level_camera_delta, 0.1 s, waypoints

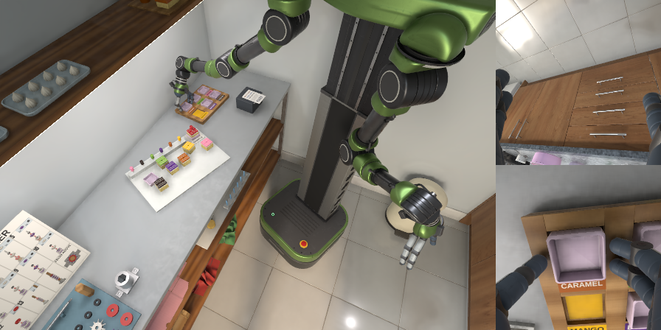R -389 1077 1220, 0 100 -1, 53 0 85, 61, tips 0 -40 145, 12 39 146, -12 39 147. L 532 904 301, 9 90 -42, 84 16 52, 126, tips 0 75 145, 12 -74 147, -12 -74 147. Base. Camera 1119, -2 81 59, 100 3 0

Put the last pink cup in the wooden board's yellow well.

R499494500500500500501t500499500m500500500 L500500499 B500500501
